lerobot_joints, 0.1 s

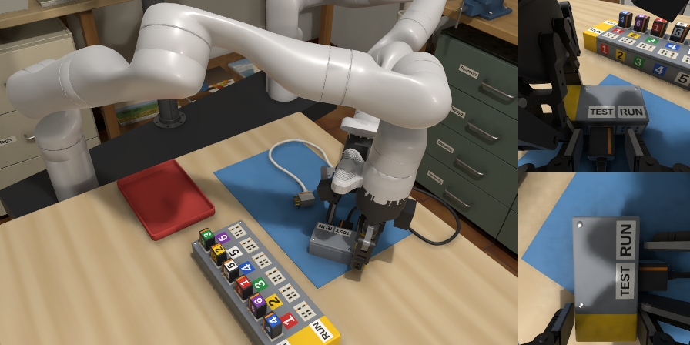R joints 10 64 -45 42 39 88 167, 649 -83 34, -8 -4 -100, -44 90 0, 58. L joints -19 73 -74 106 -61 -22 130, 588 -51 36, 36 -74 -57, -90 -44 0, 42. Camera 920 -577 653, -56 52 -65, 68 73 0
{"right_j1.pos": 10.1, "right_j2.pos": 64.2, "right_j3.pos": -44.7, "right_j4.pos": 42.5, "right_j5.pos": 38.6, "right_j6.pos": 88.5, "right_j7.pos": 167.2, "right_grip.pos": 68, "left_j1.pos": -19.3, "left_j2.pos": 73.2, "left_j3.pos": -73.9, "left_j4.pos": 105.6, "left_j5.pos": -61.2, "left_j6.pos": -21.9, "left_j7.pos": 130.1, "left_grip.pos": 50}

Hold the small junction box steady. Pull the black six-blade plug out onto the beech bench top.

{"right_j1.pos": 10.2, "right_j2.pos": 64.3, "right_j3.pos": -44.6, "right_j4.pos": 42.9, "right_j5.pos": 38.7, "right_j6.pos": 88.0, "right_j7.pos": 167.1, "right_grip.pos": 68, "left_j1.pos": -19.3, "left_j2.pos": 73.3, "left_j3.pos": -73.8, "left_j4.pos": 105.5, "left_j5.pos": -60.8, "left_j6.pos": -22.1, "left_j7.pos": 130.0, "left_grip.pos": 50}
